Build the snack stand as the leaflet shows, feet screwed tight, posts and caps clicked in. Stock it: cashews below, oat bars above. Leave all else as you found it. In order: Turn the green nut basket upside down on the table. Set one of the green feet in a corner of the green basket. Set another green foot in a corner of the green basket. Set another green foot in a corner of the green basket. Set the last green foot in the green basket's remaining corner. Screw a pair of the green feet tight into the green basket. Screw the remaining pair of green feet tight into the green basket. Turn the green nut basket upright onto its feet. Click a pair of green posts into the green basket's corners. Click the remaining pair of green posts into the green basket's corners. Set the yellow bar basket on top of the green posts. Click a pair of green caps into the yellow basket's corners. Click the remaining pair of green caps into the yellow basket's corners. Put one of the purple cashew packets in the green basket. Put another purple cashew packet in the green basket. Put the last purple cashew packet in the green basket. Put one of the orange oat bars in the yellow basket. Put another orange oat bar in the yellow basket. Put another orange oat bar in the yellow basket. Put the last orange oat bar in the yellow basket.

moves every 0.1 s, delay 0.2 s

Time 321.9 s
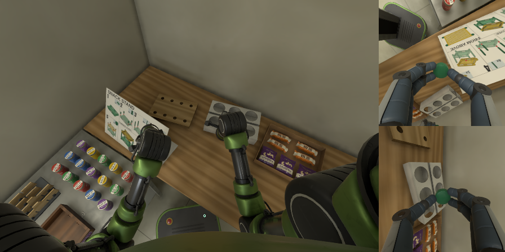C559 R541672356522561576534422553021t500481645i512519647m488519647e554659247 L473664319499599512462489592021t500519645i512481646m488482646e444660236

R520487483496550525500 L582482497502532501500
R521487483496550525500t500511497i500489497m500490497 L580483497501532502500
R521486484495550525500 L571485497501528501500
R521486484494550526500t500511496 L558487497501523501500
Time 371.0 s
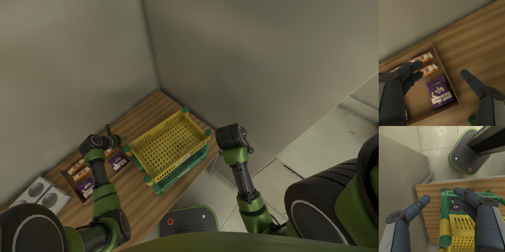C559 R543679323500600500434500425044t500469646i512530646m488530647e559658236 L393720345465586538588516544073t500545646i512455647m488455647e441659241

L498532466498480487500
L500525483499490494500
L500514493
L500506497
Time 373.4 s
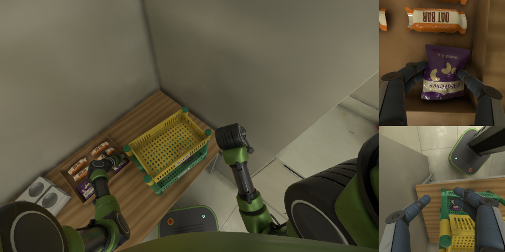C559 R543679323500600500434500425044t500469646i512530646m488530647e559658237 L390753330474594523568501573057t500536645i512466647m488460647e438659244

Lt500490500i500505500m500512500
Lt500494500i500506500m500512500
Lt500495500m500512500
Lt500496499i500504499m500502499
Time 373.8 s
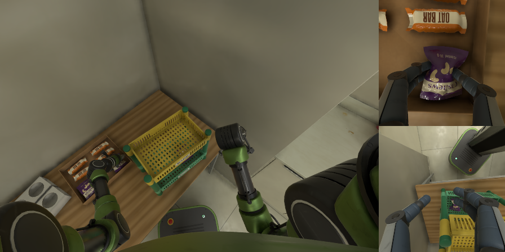C559 R543679323500600500434500425044t500469646i512530646m488530647e559658237 L390753330474594523568501573041t500527646i512473647m488466647e438659244

Lt500492498i500506498m500505499
Lt500492498i500506498
L502501499
L502496499
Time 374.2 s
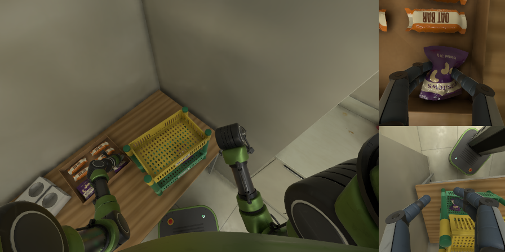C559 R543679323500600500434500425044t500469646i512530646m488530647e559658236 L390753330474594523568501573035t500523645i512476646m488467646e438659244

L502490499
L501480499t500496499i500505499m500505499
L500472499t500498500i500503500m500502500
L500471499
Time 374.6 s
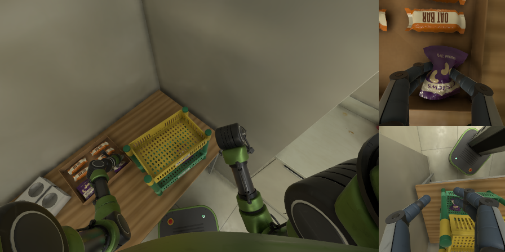C559 R543679323501600500434500425044t500469646i512530646m488530647e559658236 L390750330475594523568500573031t500522645i512477646m488471646e439659242

L500476498
L500484499t500497499i500503500m500502500
hold
hold
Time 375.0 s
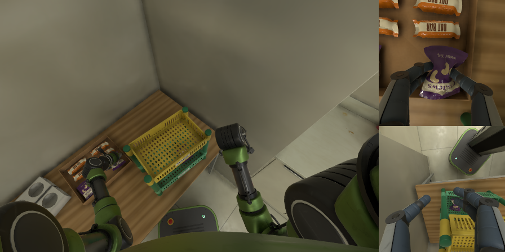C559 R543679323500600500434500425044t500469646i512530646m488530647e559658236 L390743330475594523568500573031t500522645i512478647m488471647e441660240

Lt500497499
Li500503499
hold
hold
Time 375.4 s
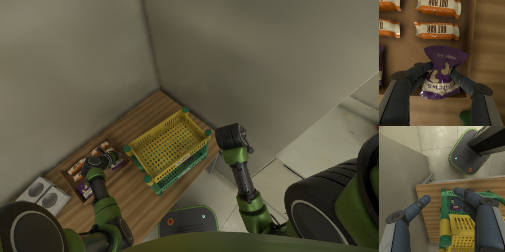C559 R543679323501600500434500425044t500469646i512530646m488530647e559658236 L390742330475594523568500573030t500522645i512478647m488471647e441660239

hold
hold
hold
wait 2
L499492508498509505500
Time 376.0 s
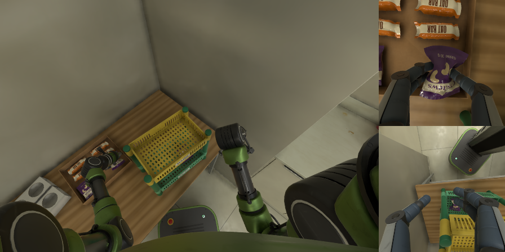C559 R543679323501600500434500425044t500469646i512530646m488530647e559658236 L390742330475594523568500573030t500522645i512478647m488471647e441660239

L497484517496519510500
L495473527494531516500
L493467532493540520500
L492465531493546522500
L493465528493548522500
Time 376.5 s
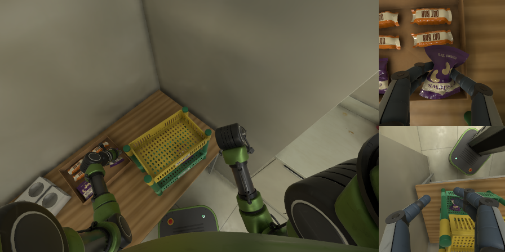C559 R543679323501600500434500425044t500469646i512530646m488530647e559658236 L389737336469592525582512556030t500522645i512478646m488471647e438659244

L493467521494550522500t500497499i500503499
L494469515494550520500t500496499m500502499
L495473507494551519500i500504499m500503499
L496474501495551518500t500495499
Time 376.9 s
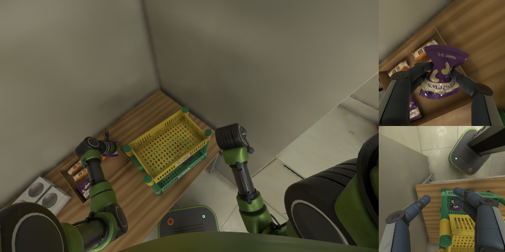C559 R543679323501600500434500425044t500469646i512530646m488530647e559658236 L386726344464586537593537506029t500521645i512479646m488471647e434658250

L498478494495552516500i500504499m500503500
L499481489495553515500
L500484484494553514500
L502486479494553513500t500498500i500503500
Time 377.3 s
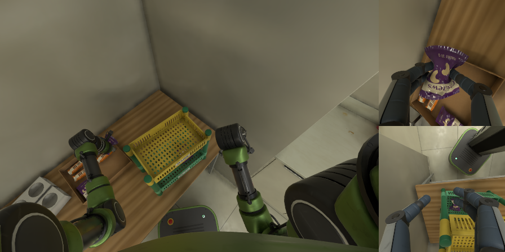C559 R543679323501600500434500425044t500469646i512530646m488530647e559658236 L385718345473582551572552455027t500520645i512480646m488473646e433658252

L503488474494553512500i500502500m500501500
L505491469494554511500
L507493465494554511500
L510496461493554510500t500498500
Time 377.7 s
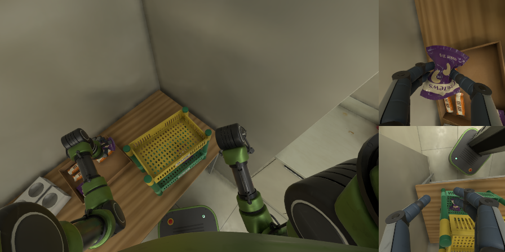C559 R543679323501600500434500425044t500469646i512530646m488530647e559658236 L385714339493582556526556421027t500520645i512480646m488473646e434658250

L512498457493554510500
L514500454492554509500
L517502451492554509500
L519504449491554509500
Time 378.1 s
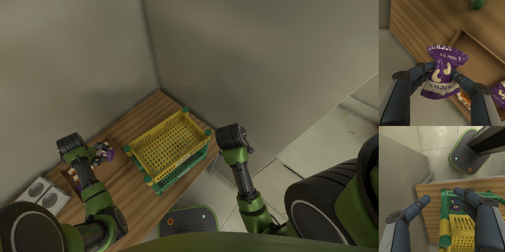C559 R543679323501600500434500425044t500469646i512530646m488530647e559658236 L389713327515587548471550418027t500521646i512480646m488473646e437659244

L522507447491554509500
L525508445490554509500
L528510443490554510500
L531511443490554511500t500498499
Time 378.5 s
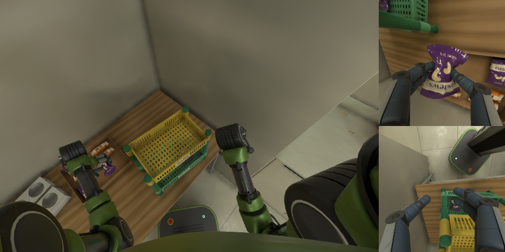C559 R543679323501600500434500425044t500469646i512530646m488530647e559658236 L395714311529592525425538447027t500521646i512480646m488473646e445660234

L534513442489554511500
L537514443489553512500
L540514443489553513500
L542515445490551514500
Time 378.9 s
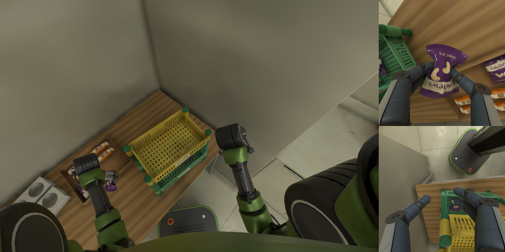C559 R543679323501600500434500425044t500469646i512530646m488530647e559658236 L405719292524597497403524496027t500521646i512480646m488473646e454657217

L542514451491547513500
L539513457493542512500
L537511464494537512500
L533509470495532511500
